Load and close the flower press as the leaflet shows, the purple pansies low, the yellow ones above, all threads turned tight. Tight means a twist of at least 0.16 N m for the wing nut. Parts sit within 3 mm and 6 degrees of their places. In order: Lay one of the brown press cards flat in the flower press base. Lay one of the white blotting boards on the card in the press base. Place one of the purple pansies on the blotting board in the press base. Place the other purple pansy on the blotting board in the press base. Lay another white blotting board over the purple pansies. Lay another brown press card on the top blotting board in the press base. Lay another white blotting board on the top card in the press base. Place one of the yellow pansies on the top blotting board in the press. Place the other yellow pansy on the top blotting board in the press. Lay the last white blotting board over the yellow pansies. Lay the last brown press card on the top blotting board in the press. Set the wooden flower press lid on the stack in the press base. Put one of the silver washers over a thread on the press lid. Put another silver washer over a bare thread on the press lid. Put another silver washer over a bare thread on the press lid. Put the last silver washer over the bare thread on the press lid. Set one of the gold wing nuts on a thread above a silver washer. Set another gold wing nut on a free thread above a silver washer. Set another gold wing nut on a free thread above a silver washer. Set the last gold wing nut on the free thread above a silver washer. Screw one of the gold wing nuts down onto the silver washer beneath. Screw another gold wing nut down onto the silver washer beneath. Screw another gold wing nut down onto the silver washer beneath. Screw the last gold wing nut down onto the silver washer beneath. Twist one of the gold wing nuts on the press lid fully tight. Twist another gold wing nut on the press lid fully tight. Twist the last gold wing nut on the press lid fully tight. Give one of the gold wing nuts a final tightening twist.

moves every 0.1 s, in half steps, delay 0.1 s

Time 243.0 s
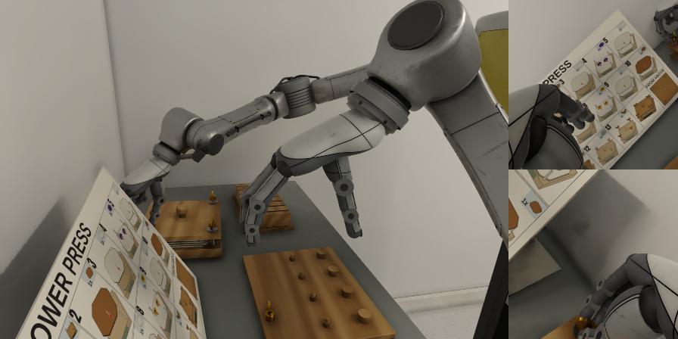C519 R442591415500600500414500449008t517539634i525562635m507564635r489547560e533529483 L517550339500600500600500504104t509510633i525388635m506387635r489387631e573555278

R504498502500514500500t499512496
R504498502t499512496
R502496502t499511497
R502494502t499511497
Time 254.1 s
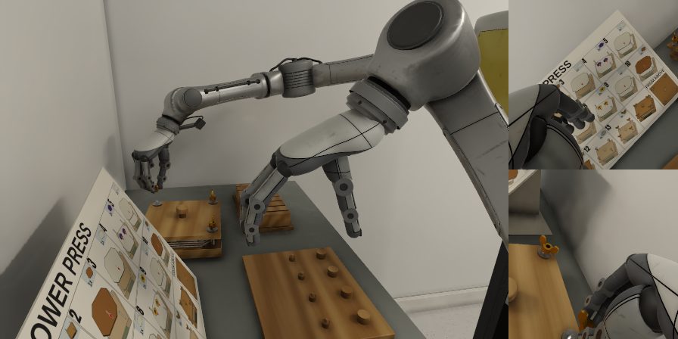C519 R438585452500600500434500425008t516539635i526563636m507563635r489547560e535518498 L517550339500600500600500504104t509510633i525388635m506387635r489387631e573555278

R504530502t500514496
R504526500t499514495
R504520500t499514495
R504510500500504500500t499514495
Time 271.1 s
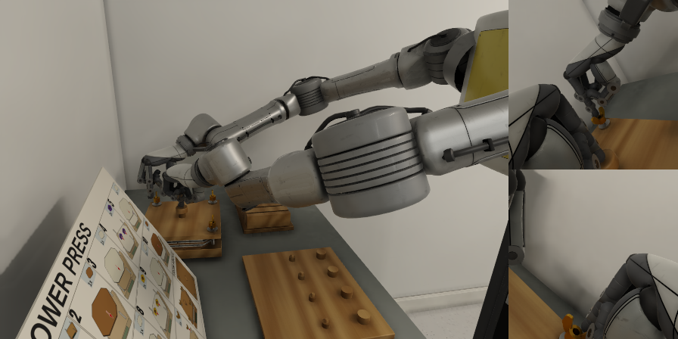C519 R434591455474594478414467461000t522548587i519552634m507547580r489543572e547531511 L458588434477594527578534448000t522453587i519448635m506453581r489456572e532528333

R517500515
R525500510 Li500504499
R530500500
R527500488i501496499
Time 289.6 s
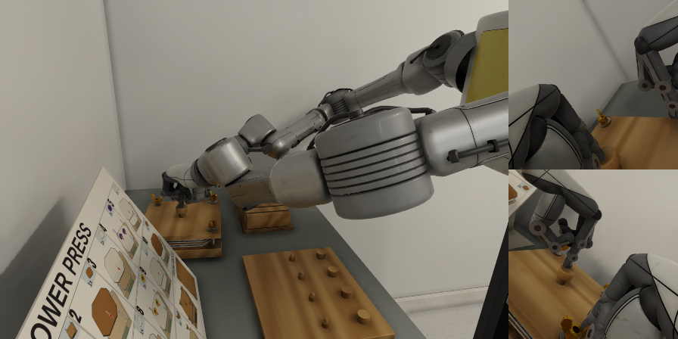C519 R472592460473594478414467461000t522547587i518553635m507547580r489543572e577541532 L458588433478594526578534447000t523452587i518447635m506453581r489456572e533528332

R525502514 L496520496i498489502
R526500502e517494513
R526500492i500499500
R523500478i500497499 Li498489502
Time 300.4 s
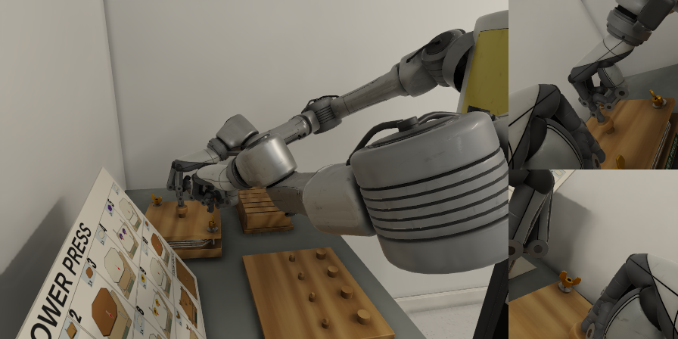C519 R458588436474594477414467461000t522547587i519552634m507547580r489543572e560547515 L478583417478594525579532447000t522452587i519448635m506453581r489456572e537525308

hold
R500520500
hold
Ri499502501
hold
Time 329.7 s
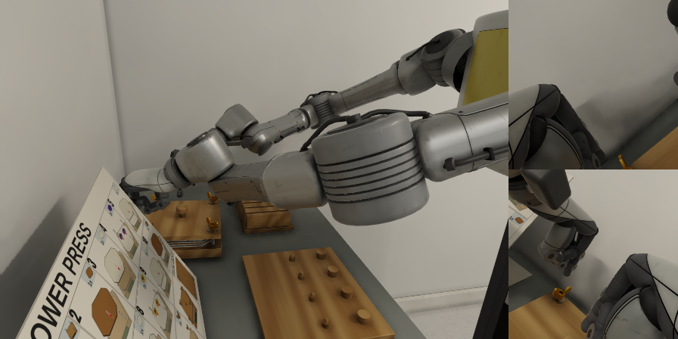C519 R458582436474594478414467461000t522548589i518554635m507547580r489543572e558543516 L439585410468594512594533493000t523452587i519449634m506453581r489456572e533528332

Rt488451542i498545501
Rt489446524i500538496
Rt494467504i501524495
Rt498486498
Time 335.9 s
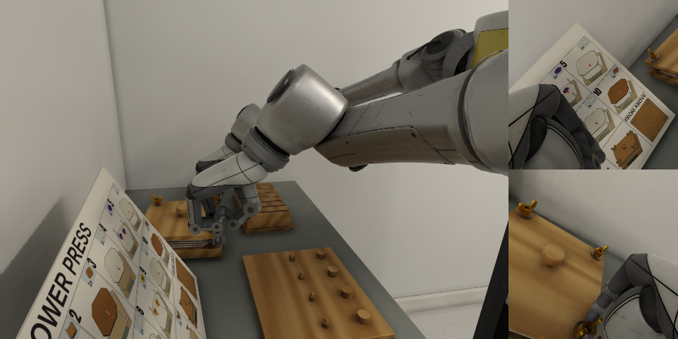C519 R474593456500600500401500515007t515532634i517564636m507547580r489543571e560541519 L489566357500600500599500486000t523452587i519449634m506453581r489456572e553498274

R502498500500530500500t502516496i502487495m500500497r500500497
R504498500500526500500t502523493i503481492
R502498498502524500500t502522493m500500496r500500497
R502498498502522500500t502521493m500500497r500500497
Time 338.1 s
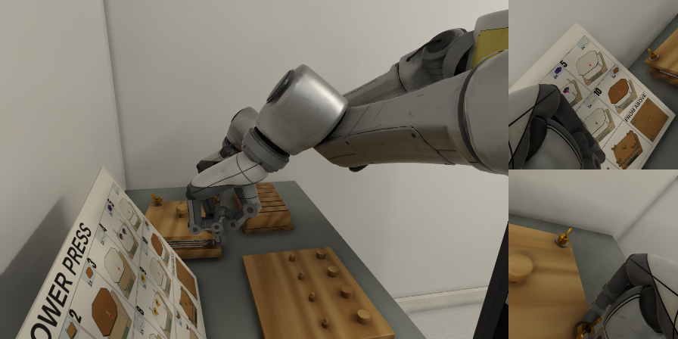C519 R474593456500600500415500552006t516533634i518563635m507549568r489546560e555546510 L489566357500600500599500486000t523452587i519449634m506453581r489456572e553498274

R502494500500480500500t500499500
R502488500500486500500t500499500i500500499
R502482498498490500500t500498500i500502500
R502470500498494500500t499496500i499504500
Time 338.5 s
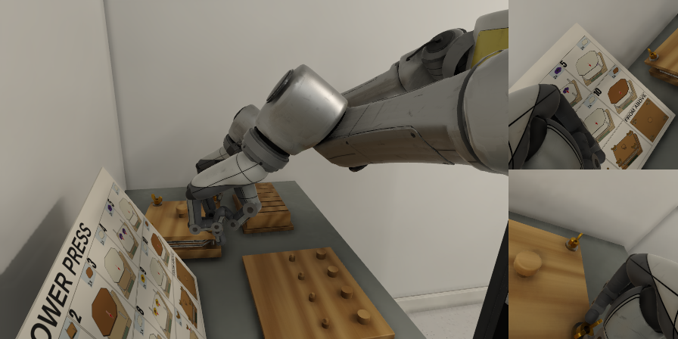C519 R474591456500600500409500542008t515531634i518564635m507549568r489546560e556544513 L489566357500600500599500486000t523452587i519449634m506453581r489456572e553498274

R502460502500496500500t500498500i499505501m500499503r500499503e492478507
R498448500500490502500i499504501m500500505r500498506e489468511
R492438497500480500500t500501500i499503500m500497505r500497507
R472438496500472500500t500501500m500499507r500499506
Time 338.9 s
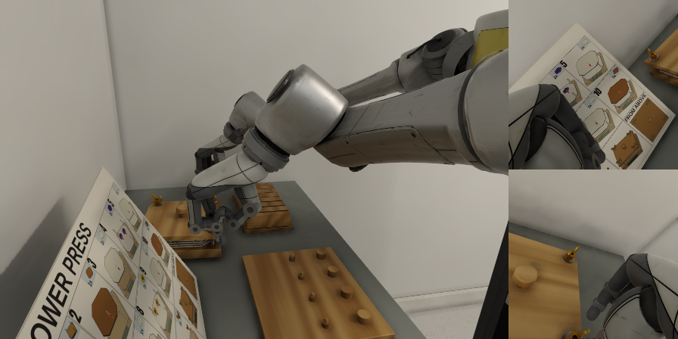C519 R473581456500600500406500534013t515529634i517570636m507547572r489544566e555538516 L490566357500600500599500486000t523452587i519449634m506453581r489456572e553498274

R445442494500466500500t500501500m500501505r500500505
R421458492500462500500m499501505
R405476489500462500500r500500502
R397492487498462500500
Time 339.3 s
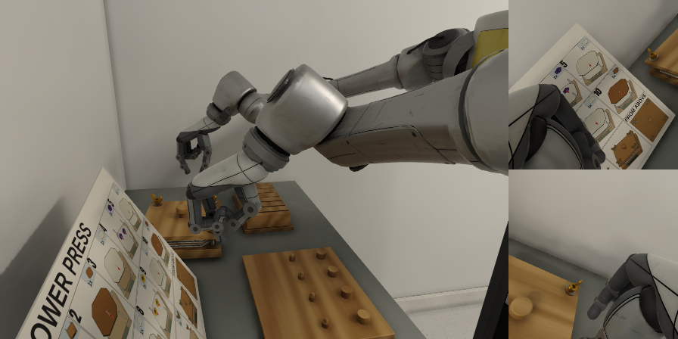C519 R458573454501600501400501509012t515530635i517571635m507547579r489544571e549530513 L490566357500600500599500487000t523452587i519449634m506453581r489456572e553498274

R395502489498462502500m500500501e454476447
R411516490498464504500
R435528493500468504500
R466536496500476502500
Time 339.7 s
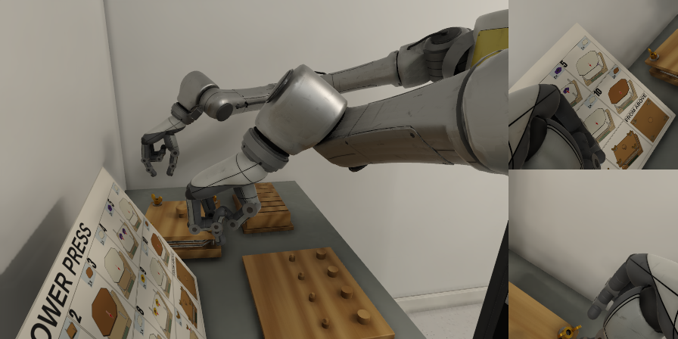C519 R439576452501600500402501482012t515530635i517571635m507547580r489544571e540527503 L489566357500600500599500486000t523452587i519449634m506453581r489456572e553498274

R488534501500486502500
R502524500498492502500
R504510502
R504500502500500502500
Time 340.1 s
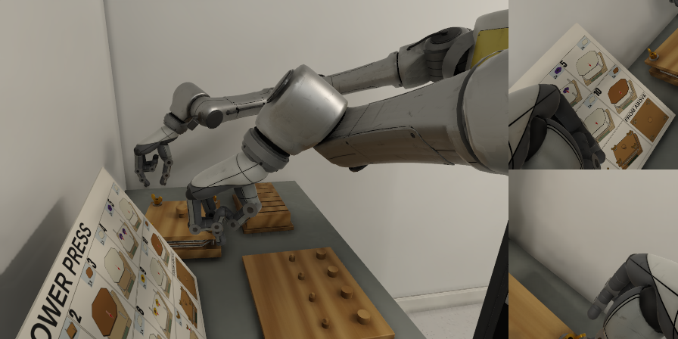C519 R437581452500600499403500475012t515530635i517571635m507547580r489544571e540528501 L490566357500600500599500486000t523452587i519449634m506453581r489456572e553498274

R502498500
hold
R502500500
R502510500500502500500
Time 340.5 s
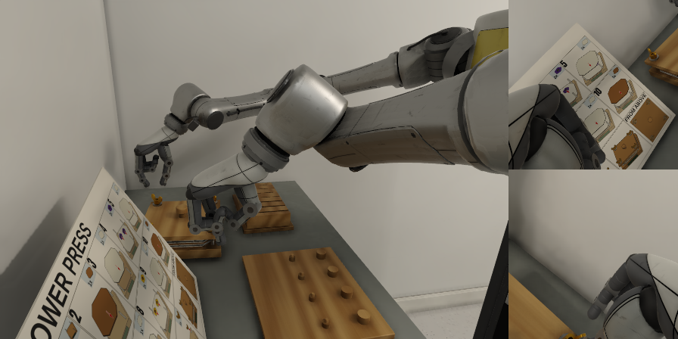C519 R437581452500600500403500475012t515530635i517571635m507547580r489544571e540529501 L489566357500600500599500486000t523452587i519449634m506453581r489456572e553498274

R504524500500504500500
R504538498500504500500
R502544498500504500500
R502540498
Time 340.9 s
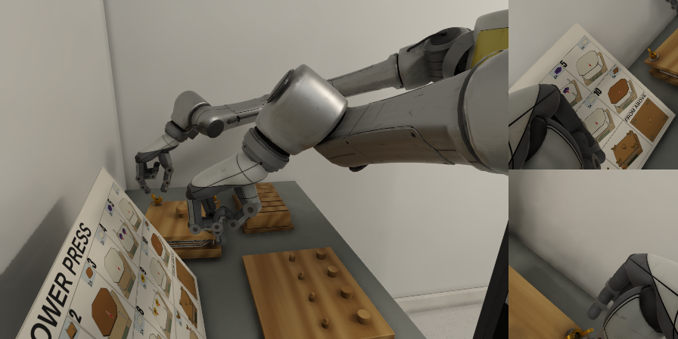C519 R437588451500600500402500478012t515530635i517571635m507547580r489544571e541533499 L490566357500600500599500486000t523452587i519449634m506453581r489456572e553498274

R502532500
R504518500
hold
hold
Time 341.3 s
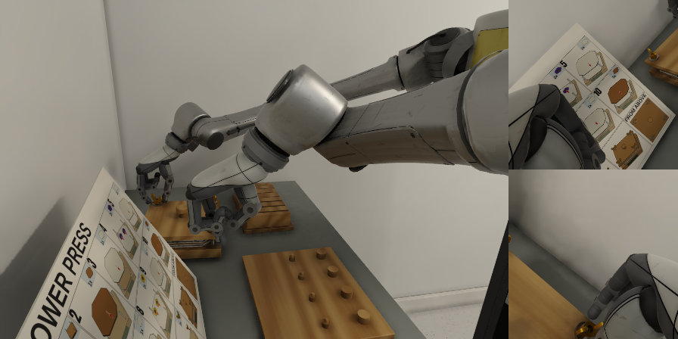C519 R437593451500600500402500478012t515530635i517571635m507547580r489544571e541535498 L489566357500600500599500486000t523452587i519449634m506453581r489456572e553498274

hold
R502498500500508500500t501502500
R502498500500516500500t501505500i500497500
R502498500500524500500t501506500i500496500
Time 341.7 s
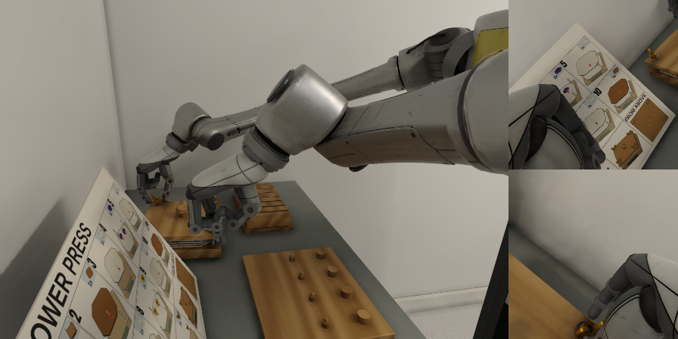C519 R437593451500600500401500484010t516532634i517570635m507547580r489544571e541536497 L489566357500600500599500486000t523452587i519449634m506453581r489456572e553498274

R502498502500530500500t501505500i500496500
R502498500500534500500t500500499i500496500e492506478
R502498498500534500500i500496500
R502498498502532500500i500496500
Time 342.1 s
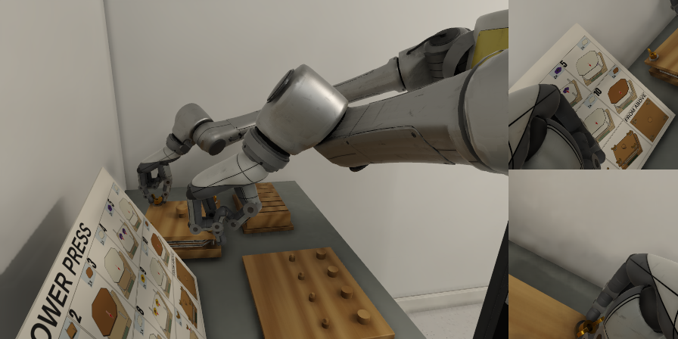C519 R437593452500600499400500507007t516533634i517565636m507547580r489544571e541538495 L490566357500600500599500486000t523452587i519449634m506453581r489456572e553498274

R502498498502528500500t500505499i500497499
R504496498500526500500t501514497i501490496m500500498r500500498
R504496498500524500500t502521494i503483493m500500496r500500497
R504498498500522502500t502522493i503482493r500500497
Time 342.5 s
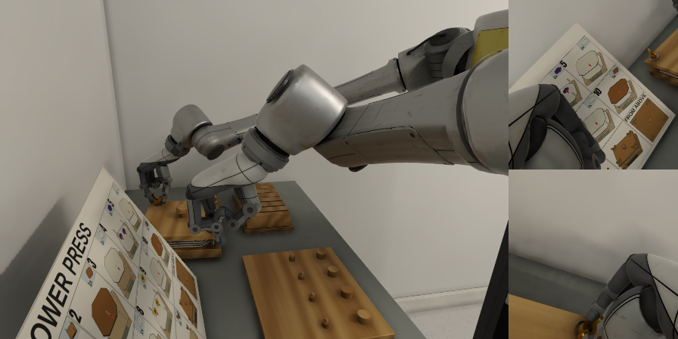C519 R437593452500600500403500526005t516534634i517564635m507547578r489544569e540539491 L489566357500600500599500486000t523452587i519449634m506453581r489456572e553498274

R502496498500520502500t502521493m500500497r500500497
R502496498500518500500t502521493m500500497r500500497
R502496498500516500500t502521493m500500497r500500497
R502498500500494500500t502521493m500500497r500501497
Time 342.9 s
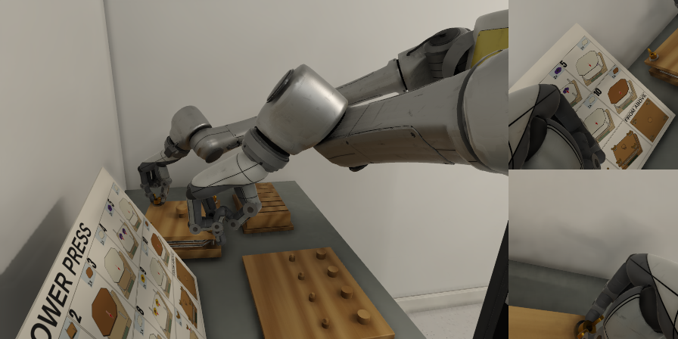C519 R437593452500600500407500538004t516534634i517563635m507547574r489544565e539540488 L489566357500600500599500486000t523452587i519449634m506453581r489456572e553498274

Rt502521493m500500497r500501497
Rt502521493m500500497r500501497
Rt502520493m500500497r500501497
Rt502520493i503483493m500501497
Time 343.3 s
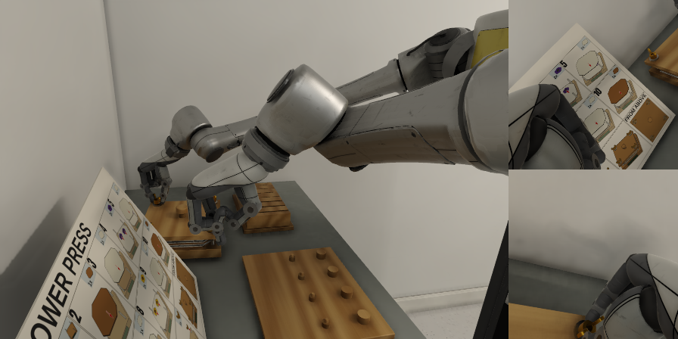C519 R437593452500600500405500533003t516535634i517563635m507547570r489545561e539540489 L490566357500600500599500487000t523452587i519449634m506453581r489456572e553498274

R502496498500494502500t501510497i502491497m500500499r500501500
R502494496500484502500t500500501i500500501m500500502r500499502
R502494496500478500500t500499500i500501500
R502494498500478500500
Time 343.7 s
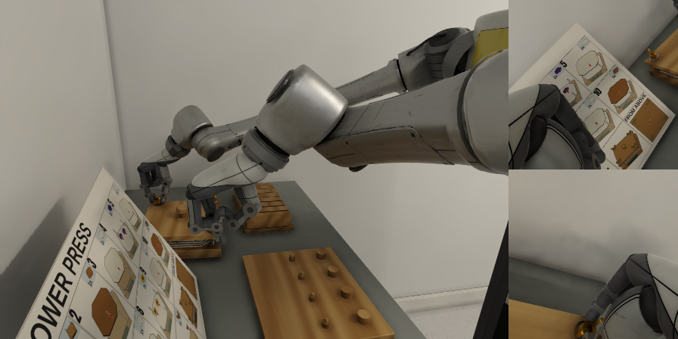C519 R437593452500600500403500523006t516534635i517565636m507548570r489545562e540540491 L489566357500600500599500486000t523452587i519449634m506453581r489456572e553498274

R502490498500482500500t500500499i500500499
R504482500500486500500t500499500i500501500
R502472500500492500500t499497500i499503500
R502464502
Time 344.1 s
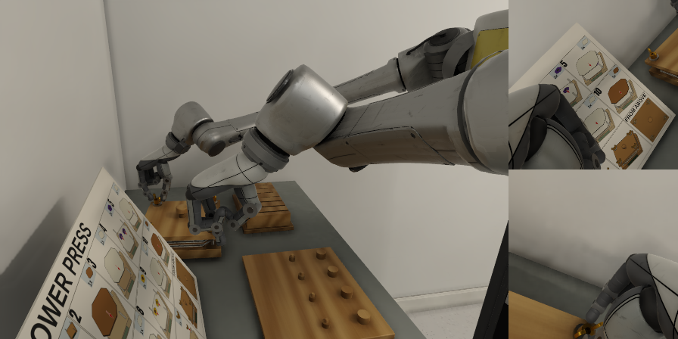C519 R437590451500600500401500513008t515532634i517566635m507548571r489545563e540538494 L489566357500600500599500487000t523452587i519449634m506453581r489456572e553498274

R504454498500494500500t500499500i499503500m500500502r500499503
R504446496500486500500i500503500m500501504r500499506
R505442486500478500500m500499507r500499506e489462511
R506444468500470500500r500500505
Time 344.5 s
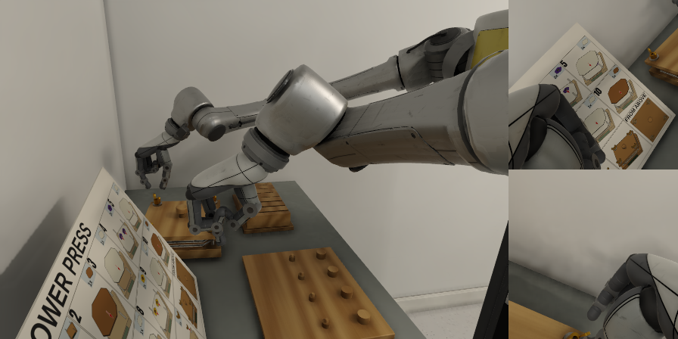C519 R437579450499600500400499504012t515531634i517570635m507548575r489543568e539532497 L489566357500600500599500486000t523452587i519449634m506453581r489456572e553498274

R508454447500466500500m500499504
R509466429498466500500m500500502
R510480417498466498500r500500501
R512490409500466500500
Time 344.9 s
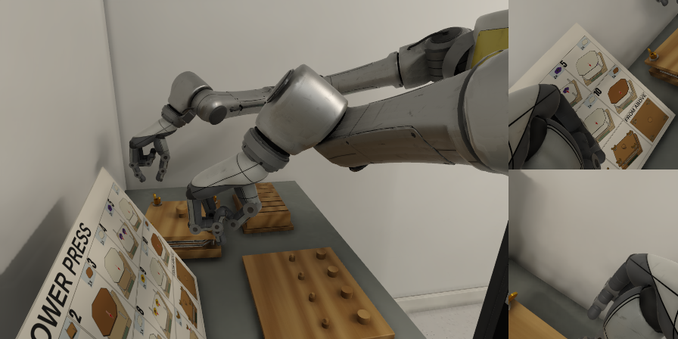C519 R439572436500600500402500479011t515531634i517570635m507547579r489543571e536528494 L490566357500600500599500486000t523452587i519449634m506453581r489456572e553498274

R511498407500466500500
R512504409500466500500
R511516425498468500500
R508528449498472500500
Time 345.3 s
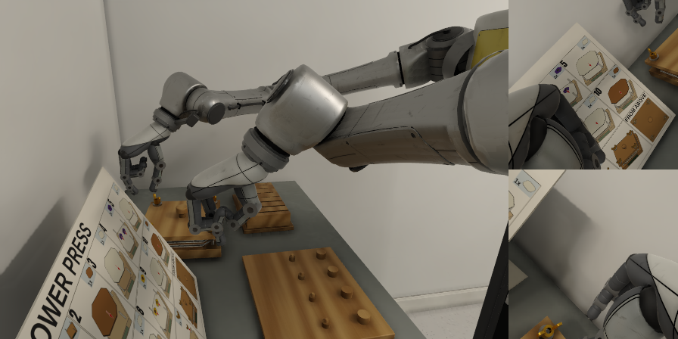C519 R440574418500600500410500456011t515531634i517570635m507547580r489543571e533528485 L489566357500600500599500486000t523452587i519449634m506453581r489456572e553498274

R506534473498478500500
R505530490500486500500
R502520502500492500500
R502508502
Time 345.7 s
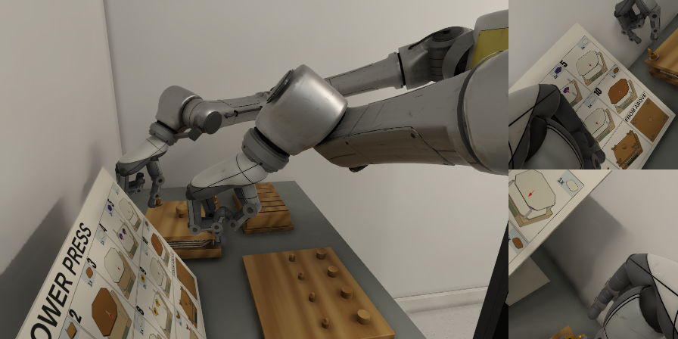C519 R441580414500600500416500445011t515531634i517570635m507547580r489543571e533530482 L489566357500600500599500486000t523452587i519449634m506453581r489456572e553498274

hold
hold
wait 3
R504498504
hold
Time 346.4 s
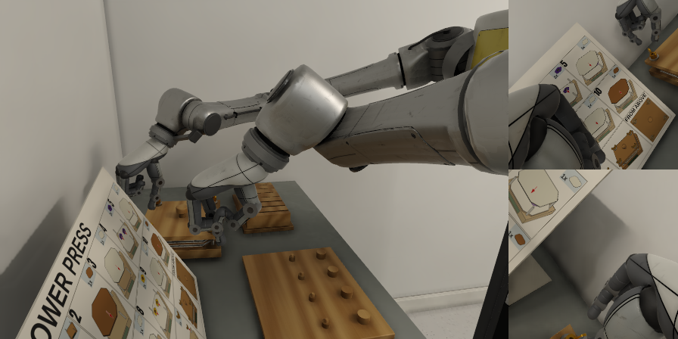C519 R441581414500600500416500445011t515531634i517570635m507547580r489543571e533530482 L489566357500600500599500486000t523452587i519449634m506453581r489456572e553498274

hold
hold
R502512500e497498492
R502528500e499508488
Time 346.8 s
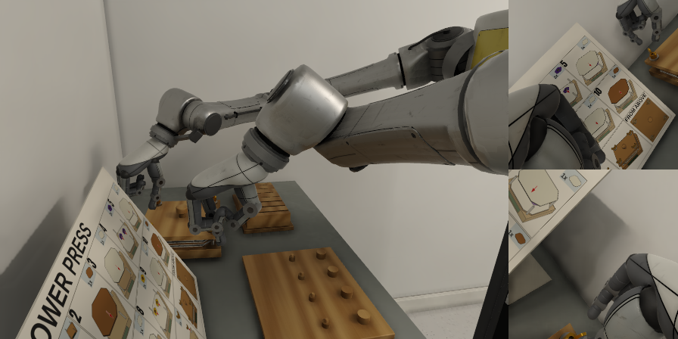C519 R441582414500600500416500445011t515531634i517570635m507547580r489543571e533530482 L490566357500600500599500486000t523452587i519449634m506453581r489456572e553498274

R500540502
R502544502
R502538500500500502500
R502530502
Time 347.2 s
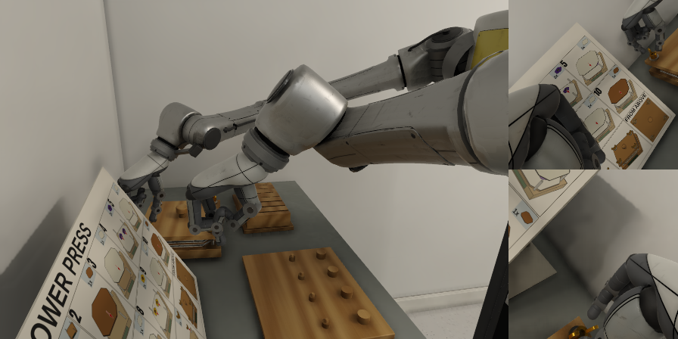C519 R441591414500600500416500445011t515531634i517570635m507547580r489543571e534534480 L489566357500600500599500486000t523452587i519449634m506453581r489456572e553498274

hold
R504504500
hold
hold
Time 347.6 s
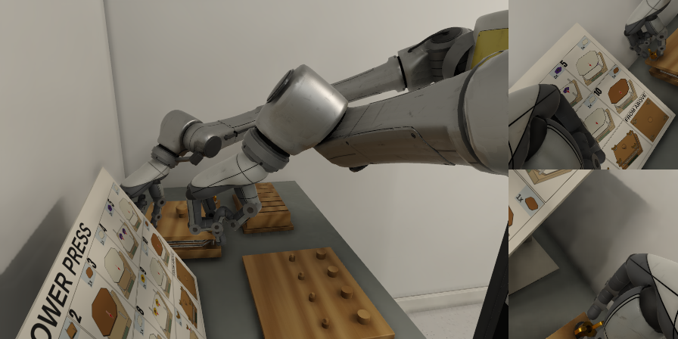C519 R441593414500600500417499445011t515531634i517570635m507547580r489543571e534535480 L490566357500600500599500486000t523452587i519449634m506453581r489456572e553498274

R502498502500508500500t500502500
R502498502500516500500t501505500i500497501
R504498502500524500500t501505500
R504498500500530500500t500502500i500496500
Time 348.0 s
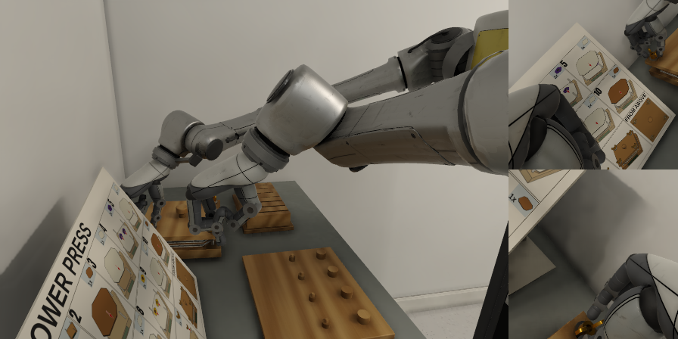C519 R441593414500600500411500454007t516534635i517568636m507547580r489543571e535537480 L489566357500600500599500486000t523452587i519449634m506453581r489456572e553498274

R502498500500532500500t500499500i500494500
R502498500500534500500i501494500
R502498500500532502500i500496500
R504498500500528502500t501511498i501491497r500500499
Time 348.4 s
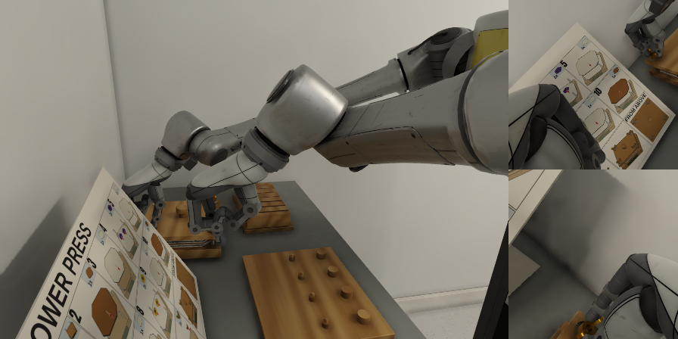C519 R441593414500600500403499476007t515532635i517564636m507547580r489543571e535540477 L489566357500600500599500486000t523452587i519449634m506453581r489456572e553498274

R504498502500526500500t502519495i502484494m500500497r500500497
R504498500502524500500t503525492i504479491
R504498500502522500500t503524492m500500496r500500497e494498478
R504498500500518500500t502523492m500500497r500500497
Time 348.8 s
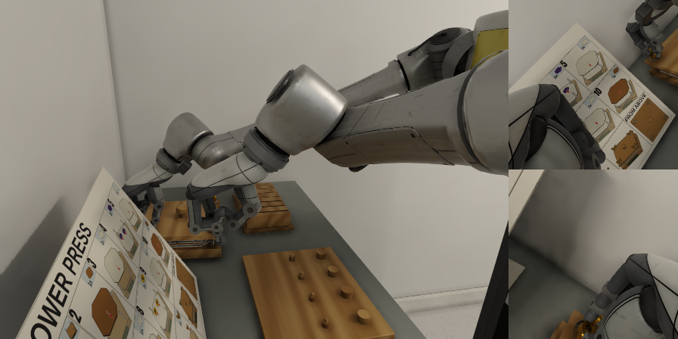C519 R441593415499600500400499493003t516535634i521562636m507547576r489543568e535542474 L489566357500600500599500486000t523452587i519449634m506453581r489456572e553498274

R504498498500516500500t502522493m500500497r500500497
R504498496500516500500t502522493m500500497r500500497
R504498496500516500500t502522493m500500497r500501497
R504498496500516500500t503522493i499480492m500500497r500501497
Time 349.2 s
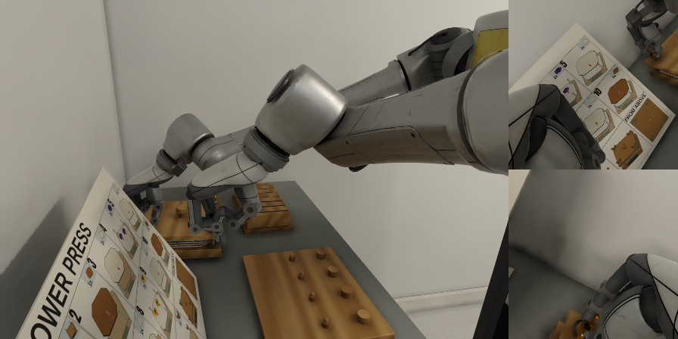C519 R441593415499600500400499505003t516535635i522562636m507547572r489544564e535542472 L490566357500600500599500486000t523452587i519449634m506453581r489456572e553498274

R504498496500516500500t503522492m500500497r500501497
R504498496500516500500t503522492m500501497r500501498
Rt503523492
Rt503523492m500501498r500502499
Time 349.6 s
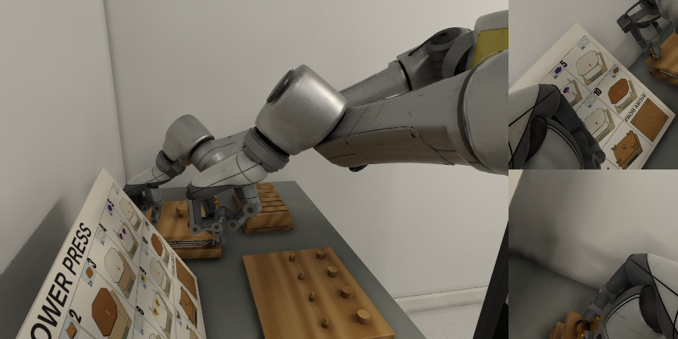C519 R441593415499600500401499513004t516535635i520562636m507548568r489545561e535543470 L489566357500600500599500486000t523452587i519449634m506453581r489456572e553498274

Rt503523492m500501499
Rt503523492
R502498500500500500500t503523492
Rt503523492
Rt503523492
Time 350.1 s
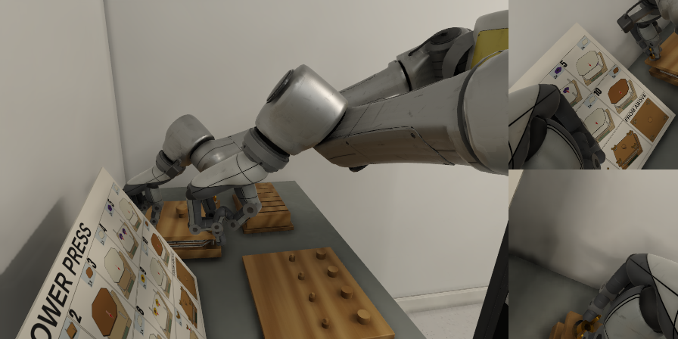C519 R441593415499600501401499512004t516535635i520562636m507549567r489547560e535543470 L490566357500600500599500487000t523452587i519449634m506453581r489456572e553498274

Rt503523492
R502498502500500500500t503523492
Rt503523492
Rt503523492
Rt503523492
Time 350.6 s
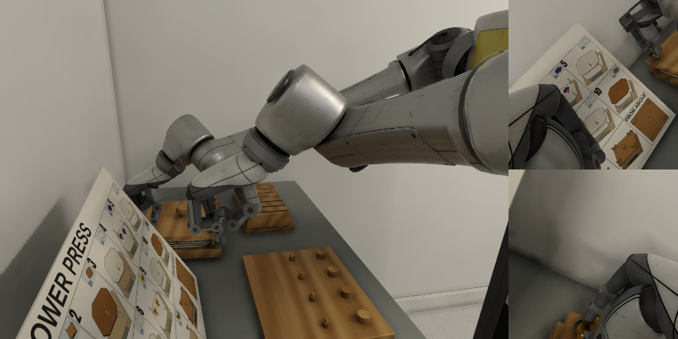C519 R441593415499600500401499510004t516535635i520562636m507549567r489547560e535543471 L489566357500600500599500487000t523452587i519449634m506453581r489456572e553498274

Rt502522493
R504498500500500500500t501511497i500491497
R504498498500492500500t500500499i500501500
R504496498500484500500t500499500
R504496498500482500500
R502490498498484500500t500499500i500500499
